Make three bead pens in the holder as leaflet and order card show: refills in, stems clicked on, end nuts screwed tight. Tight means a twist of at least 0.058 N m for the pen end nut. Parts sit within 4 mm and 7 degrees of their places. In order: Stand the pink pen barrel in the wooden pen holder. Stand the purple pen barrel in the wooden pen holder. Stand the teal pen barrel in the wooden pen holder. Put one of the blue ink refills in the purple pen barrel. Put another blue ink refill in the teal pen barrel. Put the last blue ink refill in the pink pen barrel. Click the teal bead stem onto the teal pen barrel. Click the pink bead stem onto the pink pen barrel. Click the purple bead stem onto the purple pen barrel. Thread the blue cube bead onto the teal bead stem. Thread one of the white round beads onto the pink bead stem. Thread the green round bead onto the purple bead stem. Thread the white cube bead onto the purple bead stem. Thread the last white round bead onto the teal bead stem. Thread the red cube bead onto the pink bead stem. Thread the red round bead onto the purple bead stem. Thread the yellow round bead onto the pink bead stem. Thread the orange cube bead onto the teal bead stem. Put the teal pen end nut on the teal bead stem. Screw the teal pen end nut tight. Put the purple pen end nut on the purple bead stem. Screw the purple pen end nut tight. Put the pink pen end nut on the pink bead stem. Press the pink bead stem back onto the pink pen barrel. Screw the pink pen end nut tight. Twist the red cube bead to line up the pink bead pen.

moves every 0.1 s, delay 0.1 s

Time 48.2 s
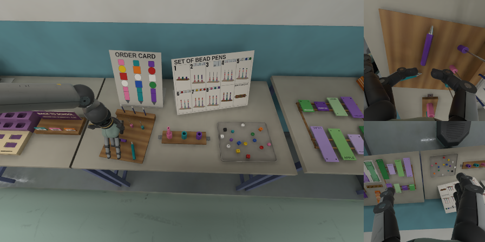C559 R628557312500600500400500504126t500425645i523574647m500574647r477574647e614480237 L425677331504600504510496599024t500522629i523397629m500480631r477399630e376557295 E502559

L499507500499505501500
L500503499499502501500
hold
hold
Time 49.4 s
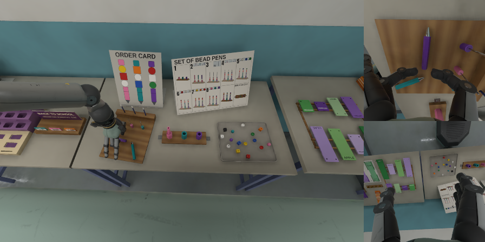C559 R628557312500600500400500504126t500425645i523574647m500574647r477574647e614480237 L424680331500600500523500597024t500522629i523397629m500480631r477399630e379559298 E502559

L501505499
L501505499
L500505499
L500505499
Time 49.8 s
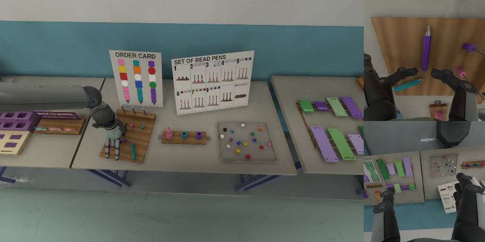C559 R628557312500600500400500504126t500425645i523574647m500574647r477574647e614480237 L425682331500600500523500597024t500522629i523397629m500480631r477399630e380561298 E502559

L500505499
L501505499
L501505499
L500504500
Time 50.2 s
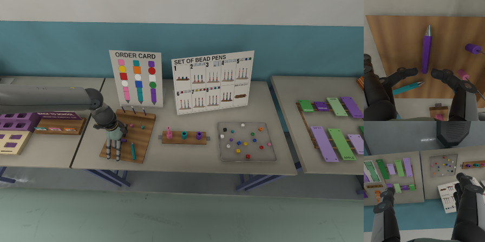C559 R628557312500600500400500504126t500425645i523574647m500574647r477574647e614480237 L425685331500600500523500597024t500522629i523397629m500480631r477399630e381562299 E502559

L499505500
L500505499
L500505498
L500505499
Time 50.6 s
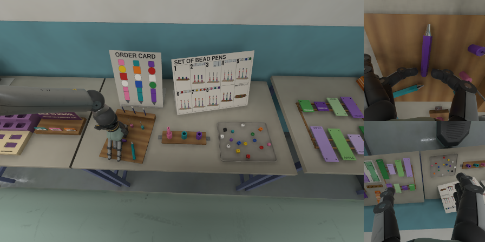C559 R628557312500600500400500504126t500425645i523574647m500574647r477574647e614480237 L425687331500600500523500597024t500522629i523397629m500480631r477399630e382564299 E502559

L500505499
L499503500
L500499499
hold
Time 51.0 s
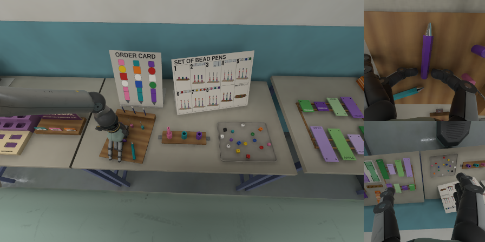C559 R628557312500600500400500504126t500425645i523574647m500574647r477574647e614480237 L425689331500600500523500597024t500522628i523397629m500480630r477399630e382565300 E502559

hold
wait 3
Lt500498500m500501500
L499500500t500495500m500505500
hold
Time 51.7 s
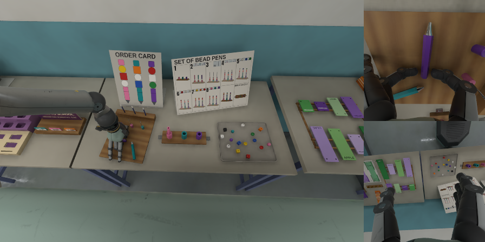C559 R628557312500600500400500504126t500425645i523574647m500574647r477574647e614480237 L425689331500600500523500597024t500522629i523397629m500480630r477399630e382565300 E502559

Lm500505500
Lt500497500m500505500
Lm500505500
Lt500497500m500505500
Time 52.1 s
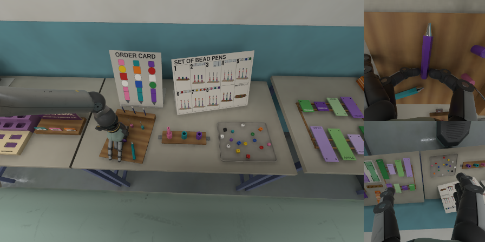C559 R628557312500600500400500504126t500425645i523574647m500574647r477574647e614480237 L425689332500600500523500597014t500517629i523397629m500485630r477399630e382565300 E502559

Lt500501500m500501500
Lt500499499i500502502m500503498r500501500
L500501499t500498498i500505504m500504497r500504503
Lt500497499i500506505m500505498r500506505
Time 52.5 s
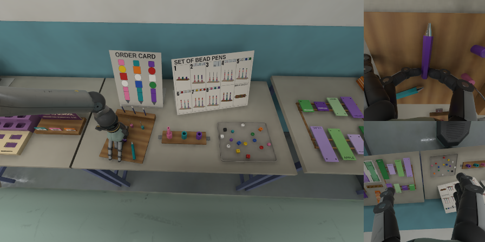C559 R628557312500600500400500504126t500425645i523574647m500574647r477574647e614480237 L425689332500600500523500597012t500517629i523398629m500487631r477399631e382565300 E502559

Lt500497499i500506505r500506505
Li500506505
Li500506505r500506504
L500500501i500506505r500506504
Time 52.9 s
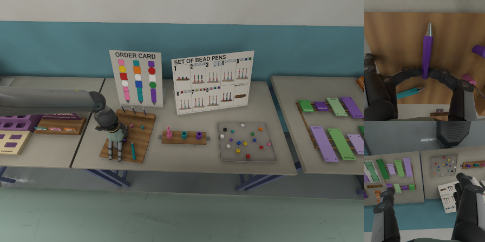C559 R628557312500600500400500504126t500425645i523574647m500574647r477574647e614480238 L425689331500600499523501597010t500516628i523401632m500488630r477402634e382565300 E502559

Li500506505
hold
Lt500496498i500506505r500507505
hold
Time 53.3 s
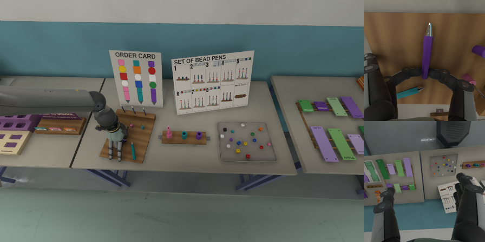C559 R628557312500600500400500504126t500425645i523574647m500574647r477574647e614480238 L425689331499600498523502597010t500516629i523402634m500489630r477403634e382565300 E502559

L500497499501500500500
L500487500503500498500
L504477499506499496500t500497499i500504503m500505498r500507504
L519471494510494490500r500507504
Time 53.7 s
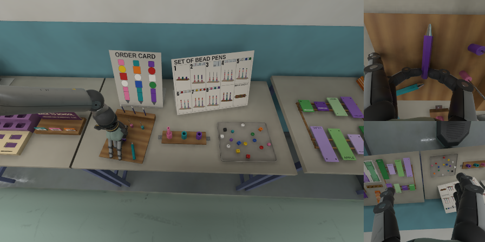C559 R628557312500600500400500504126t500425645i523574647m500574647r477574647e614480237 L425686331500600499523501597010t500516628i523408638m500488630r477408638e381563299 E502559

L537469489514488483500r500506504
L549471487515485478500r500505503
L555476489513485475500e481507471
L558480491511484472500e489512478
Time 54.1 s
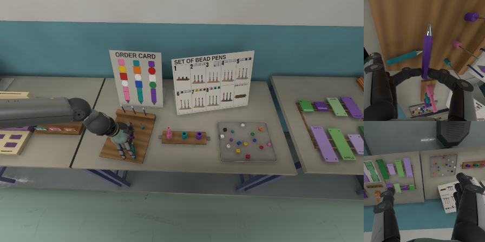C559 R628557312500600500400500504126t500425645i523574647m500574647r477574647e614480238 L443672328524595522502477597009t500516629i523409639m500489630r477416642e370561287 E502559

L559481493510484471500e494516484
L558482495510483471500
L558482497509483471500
L558483500509482471500
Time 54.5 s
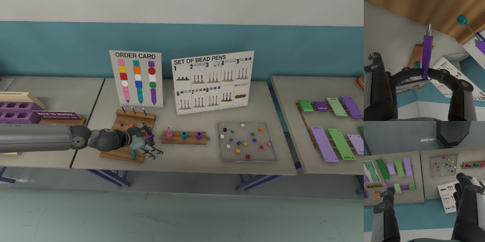C559 R628557313500600500400500504126t500425645i523574647m500574647r477574647e614480238 L469664327550574544466470589009t500516629i523409639m500489630r477417643e368568279 E502559

L559484503510482471500e529554509
L558486505510483472500e541562510
L559486507511483472500e554570505
L558487510513484473500e563570499
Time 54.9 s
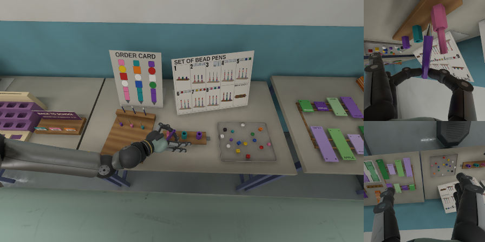C559 R628557313500600500400500504126t500425645i523574647m500574647r477574647e614480238 L491658329560548564437479575009t500516629i523409639m500489630r477417643e379590283 E502559

L556489511513486474500e570563495
L549491511513490477500e566549492
L541494510512493481500e559537490
L527501506509496487500e544524491
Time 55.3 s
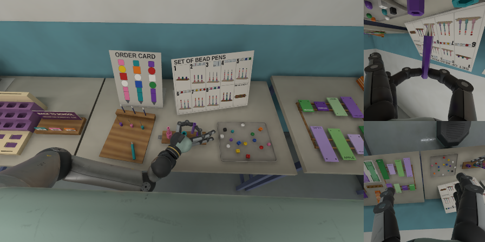C559 R628557312500600500400500504126t500425645i523574647m500574647r477574647e614480238 L514652335556512582418495557009t500516629i523409639m500489630r477417643e406615281 E502559

L516505503507498493500
L506504501504499497500
hold
hold
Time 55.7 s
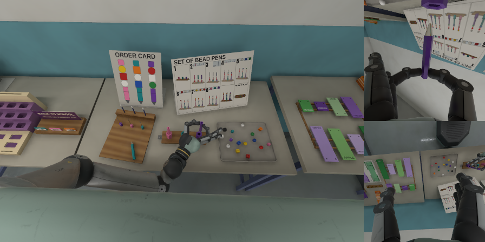C559 R628557313500600500400500504126t500425645i523574647m500574647r477574647e614480238 L522654338553497585415500553009t500516629i523409639m500489630r477417643e419622278 E502559

hold
hold
hold
L499499499
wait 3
L498502499499496501500
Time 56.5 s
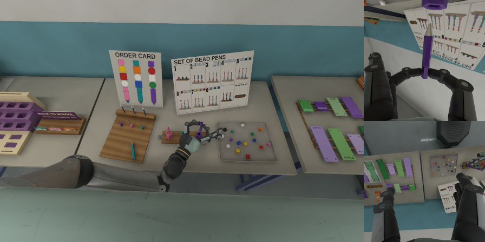C559 R628557313500600500400500504126t500425645i523574647m500574647r477574647e614480238 L522654338553497585415500553009t500516629i523409639m500489630r477417643e419622278 E502559

L498505498498493502500
L498506497498494501500
L498505499498495501500e507507489
L498504499e504506489
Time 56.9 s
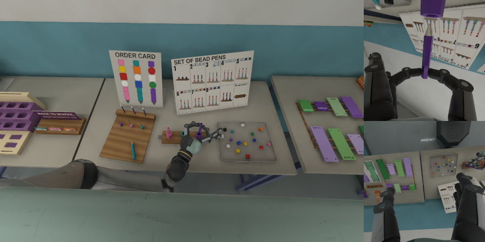C559 R628557313500600500400500504126t500425645i523574647m500574647r477574647e614480238 L521656337547500588412500547009t500516629i523409639m500489630r477417643e422625276 E502559

L499504499500499500500e503505491
L499507499
L499509499
L499510499
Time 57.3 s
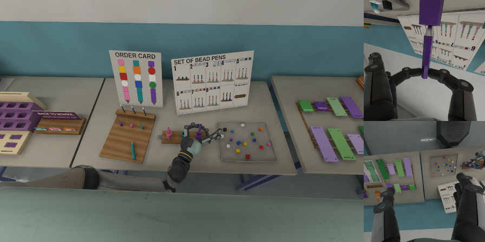C559 R628557313500600500400500504126t500425645i523574647m500574647r477574647e614480238 L521659337545501589411500545009t500516629i523409639m500489630r477417643e423627272 E502559

L499510500
L499510500
L499508499
L499506499t500497499m500505498
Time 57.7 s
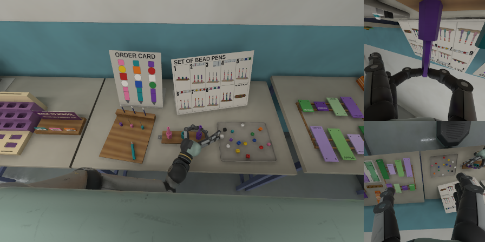C559 R628557313500600500400500504126t500425645i523574647m500574647r477574647e614480238 L521664338545501589411499545008t500515629i523409639m500489630r477417643e425628270 E502559

L499505499
hold
hold
hold
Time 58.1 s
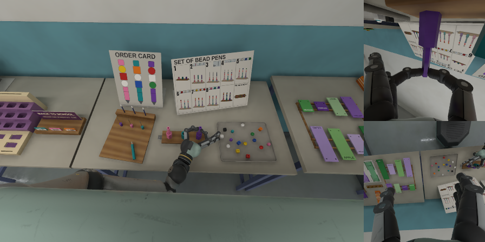C559 R628557313500600500400500504126t500425645i523574647m500574647r477574647e614480238 L521666337545501589411500545008t500515629i523409639m500490630r477417643e426628269 E502559

Lt500498499m500502499
Lt500500499m500501500
Lt500501500m500499500
hold
Lt500502500m500498500
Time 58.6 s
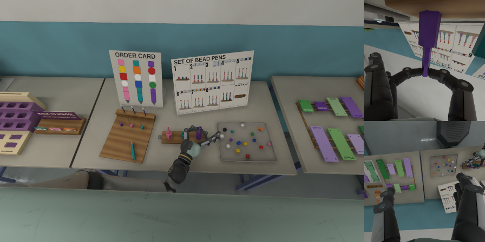C559 R628557313500600500400500504126t500425645i523574647m500574647r477574647e614480238 L521666337545501589411500545009t500516629i523409639m500489630r477417643e426628269 E502559

Lt500502500i500499499m500497500r500499499
Lt500505500i500495496m500493500r500492495
Lt500506500i500492494m500492500r500487492
Lt500504500r500485490
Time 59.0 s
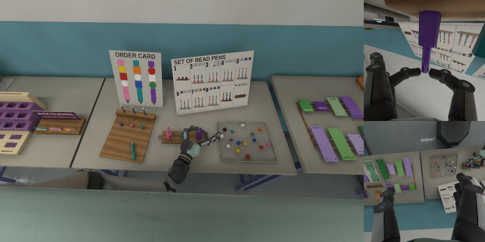C559 R628557313500600500400500504126t500425645i523574647m500574647r477574647e614480238 L521666337545501589411500545017t500519629i523409638m500485630r477413640e426628269 E502559

Li500495496r500489492
Li500496496r500493494
Li500495495r500496496
L499496499r500497498
